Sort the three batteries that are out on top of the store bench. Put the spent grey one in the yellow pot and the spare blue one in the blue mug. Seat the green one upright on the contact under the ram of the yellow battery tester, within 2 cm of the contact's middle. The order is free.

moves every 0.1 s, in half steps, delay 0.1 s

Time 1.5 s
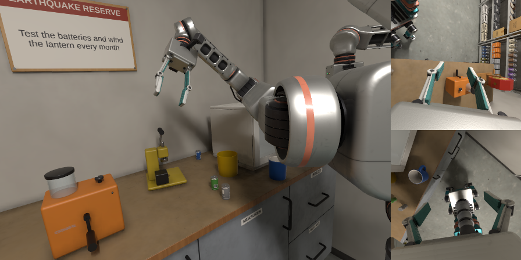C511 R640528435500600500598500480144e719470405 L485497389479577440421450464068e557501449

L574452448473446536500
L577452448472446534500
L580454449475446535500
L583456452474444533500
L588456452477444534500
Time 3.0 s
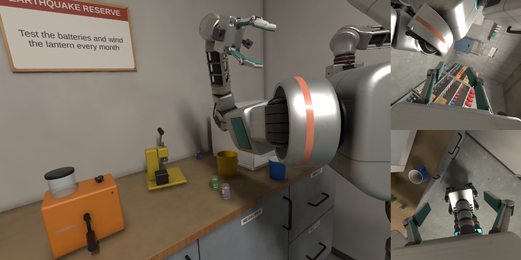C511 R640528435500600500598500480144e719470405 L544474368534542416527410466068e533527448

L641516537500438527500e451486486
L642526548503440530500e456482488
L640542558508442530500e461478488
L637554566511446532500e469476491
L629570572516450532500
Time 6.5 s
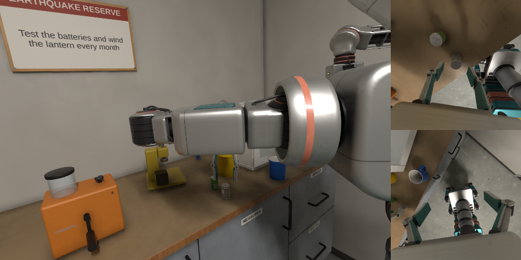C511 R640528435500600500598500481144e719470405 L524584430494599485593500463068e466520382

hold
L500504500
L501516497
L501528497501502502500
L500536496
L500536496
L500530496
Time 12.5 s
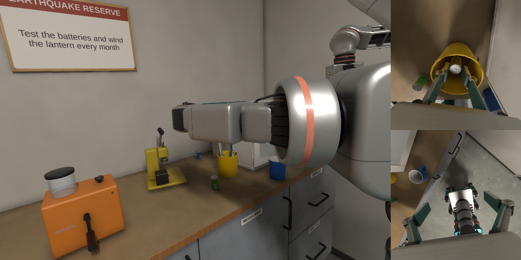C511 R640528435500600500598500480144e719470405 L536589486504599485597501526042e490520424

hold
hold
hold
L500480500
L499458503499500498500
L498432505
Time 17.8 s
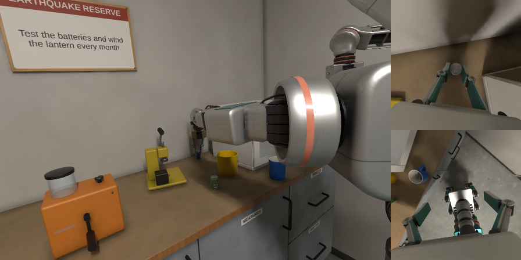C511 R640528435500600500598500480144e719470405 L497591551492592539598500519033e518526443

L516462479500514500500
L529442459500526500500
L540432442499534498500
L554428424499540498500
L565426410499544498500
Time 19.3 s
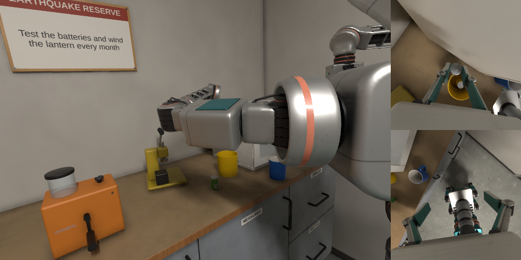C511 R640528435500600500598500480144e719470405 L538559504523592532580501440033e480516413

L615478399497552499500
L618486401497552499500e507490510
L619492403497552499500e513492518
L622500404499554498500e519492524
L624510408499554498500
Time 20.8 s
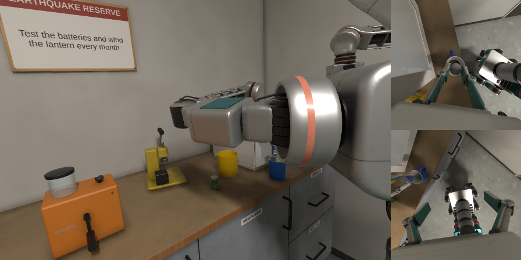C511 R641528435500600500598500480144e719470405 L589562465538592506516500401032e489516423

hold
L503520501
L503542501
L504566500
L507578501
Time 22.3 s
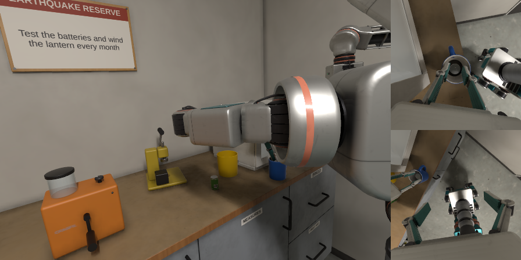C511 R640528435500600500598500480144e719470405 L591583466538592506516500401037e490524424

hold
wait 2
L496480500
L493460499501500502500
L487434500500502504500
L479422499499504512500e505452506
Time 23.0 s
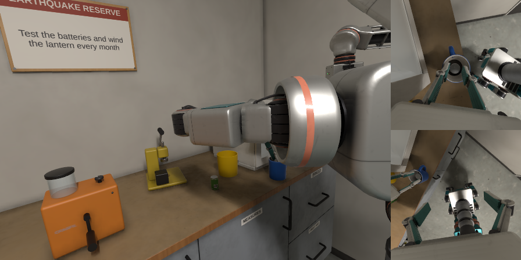C511 R640528435500600500598500480144e719470405 L590580465538592506516500401037e490523424

L459422503497508521500
L437430504496512533531
L414444502495514540500
L399458499495514545500
L389474492496516546500
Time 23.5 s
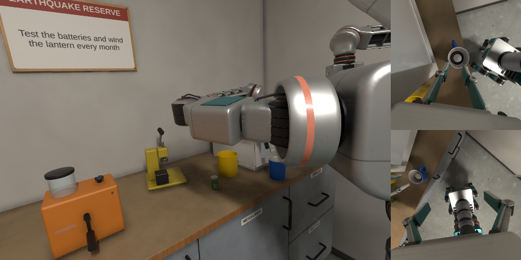C511 R640528435500600500598500480144e719470405 L581566466524597503510501401046e491513425

L386484487497516548500
L386496481497516548500
L387502475499516547500
L388510468502516548500
L390518463502516548500
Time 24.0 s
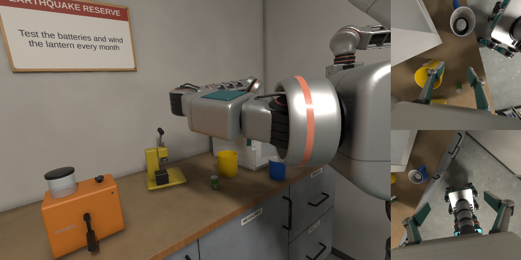C511 R640528435500600500598500480144e719470405 L559563463494600501499501400068e490504422

L395524458502516548500
L397532455503516547500
L401538453503516547500
L407546452506516548500
L413554456507516546500
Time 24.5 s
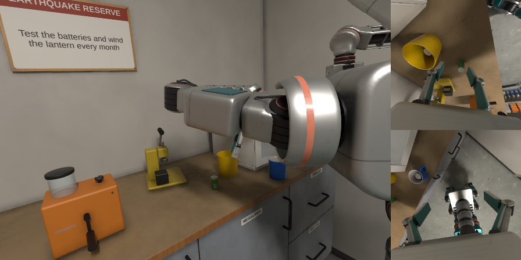C511 R640528435500600500598500480144e719470405 L538568455463593505488501401068e486500416

L422562460507516546500
L438560470508514538500
L455554482506512530500
L473540491503508521500
L485526496502504513500
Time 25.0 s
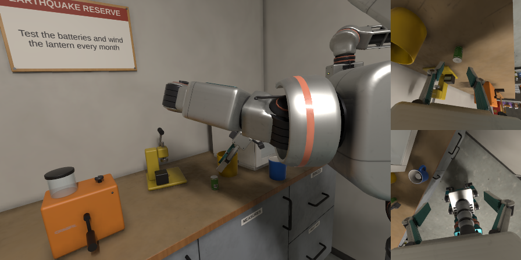C511 R640528435500600500598500480144e719470405 L523579448439578514478501403068e486501417

L493514499
hold
hold
hold
L495516503
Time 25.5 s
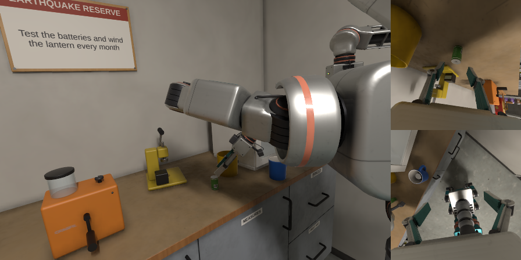C511 R640528435500600500598500480144e719470405 L521582448435574516476500403068e488501419

L487530504
L480546505
L479554506500502500500
L479556506
L480550505e501518502
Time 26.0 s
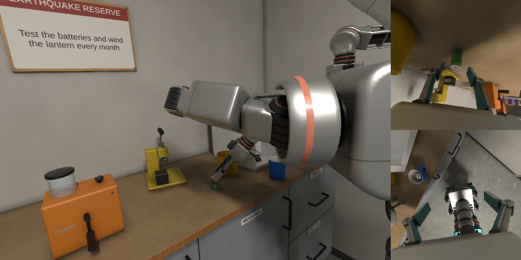C511 R640528435500600500598500480144e719470405 L518590449435574516476500403068e487505419

L487538504
L490526503
hold
hold
hold
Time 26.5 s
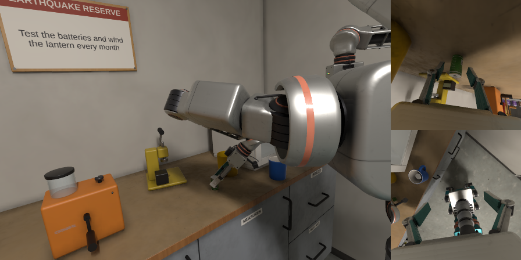C511 R640528435500600500598500480144e719470405 L516596449435574517475500403068e487507419

L500500500500500500475
hold
hold
hold
L500500500500500500460
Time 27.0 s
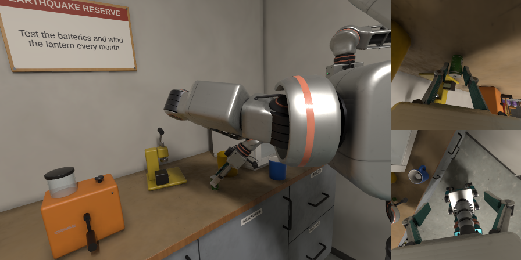C511 R640528435500600500598500480144e719470405 L516596449435574517475500403043e486507419

L500500500500500500460
L500500500500500500467
hold
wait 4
L495486513500498500500
L486472529500494500500
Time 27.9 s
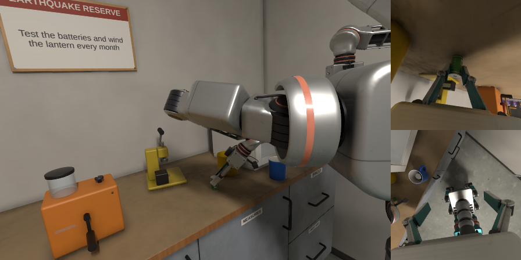C511 R640528435500600500598500480144e719470405 L516596449435574517475500403032e486507419

L466460557500490500500
L446458580500488500500
L427464596501486502500
L413470603503486501500
L401474598503486501500
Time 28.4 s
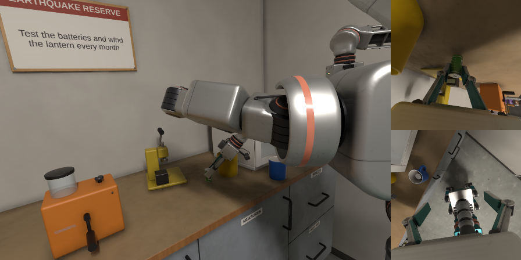C511 R640528435500600500598500480144e719470405 L508590461434574512482499402032e484505416

L392478593503486501500
L384484582501486502500
L382490572501486502500
L392498553501488502500
L409504538503490501500
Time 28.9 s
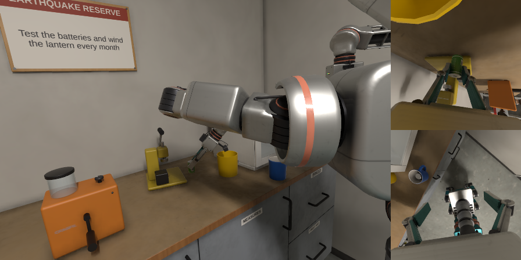C511 R640528435500600500598500480144e719470405 L487586479433574504493499400032e483505414

L436508520
L461508511
hold
L492502502
hold
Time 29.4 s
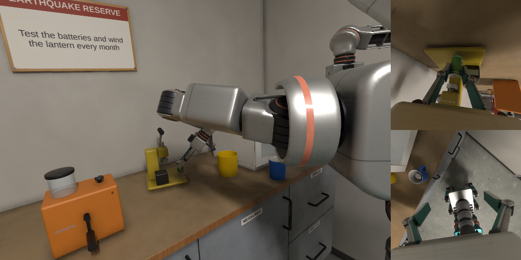C511 R640528435500600500598500480144e719470405 L474587484433574502497500400032e481507413

hold
hold
L485500501
L469500500497498499500
L452502502
L445502502
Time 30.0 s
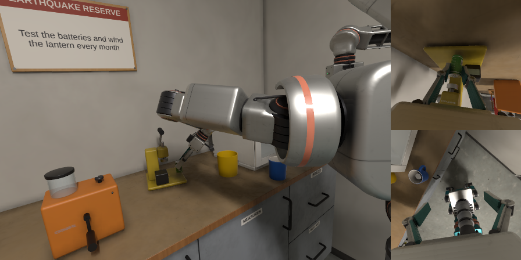C511 R640528435500600500598500480144e719470405 L471587484433574502497500400032e481508412

L443504502
L443506502
L445512501
L450516502
L464516500
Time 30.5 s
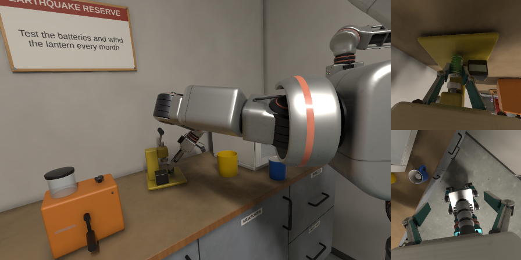C511 R640528435500600500598500480144e719470405 L460588484433575501498499400032e478510409

L479514499
L491508500
hold
L500502500
hold
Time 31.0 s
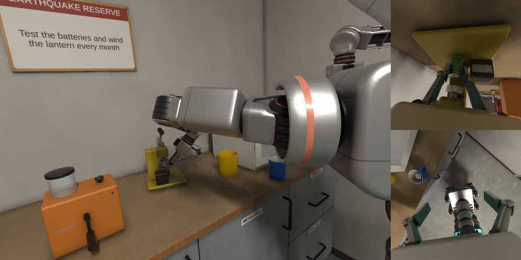C511 R640528435500600500598500480144e719470405 L455591484433574501498499400032e478511408

hold
L500502500502500499510
L504500500502500499508
L521498498
L542494499
L566486498
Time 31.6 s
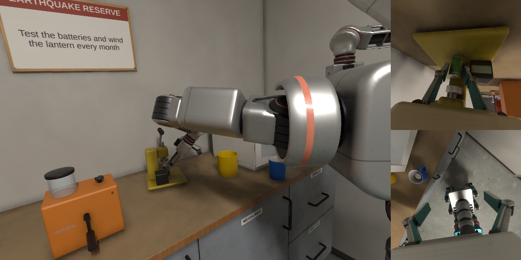C511 R640528435500600500598500480144e719470405 L457591484433574502498500400041e477511408

L582476499
L590460498
L593442499500500500540
L588428497
L581418496
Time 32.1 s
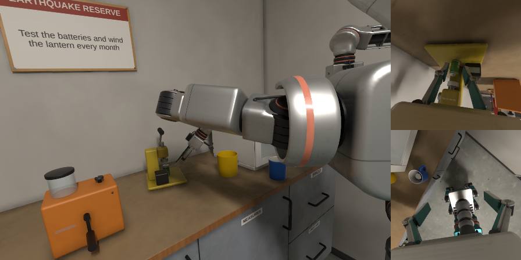C511 R640528435500600500598500480144e719470405 L474584484433574502497501400042e480507411

L567420496
L553426498
L535446498
L521464498
hold
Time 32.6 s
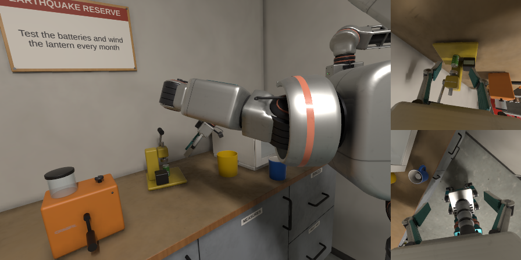C511 R640528435500600500598500480144e719470405 L485569483433574502497501400081e484499414

hold
hold
hold
hold
hold
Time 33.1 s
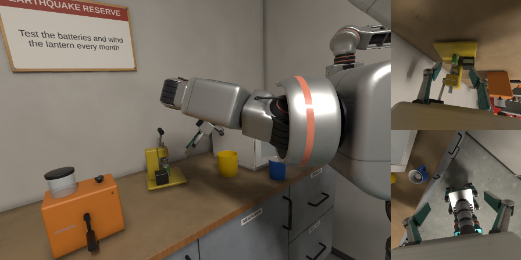C511 R640528435500600500598500480144e719470405 L486568483433574502498501400081e485498414

hold
hold
hold
hold
hold
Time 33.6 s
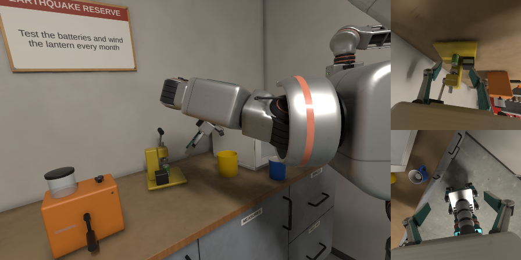C511 R640528435500600500598500480144e719470405 L486568483433574502498501400081e485498414

done
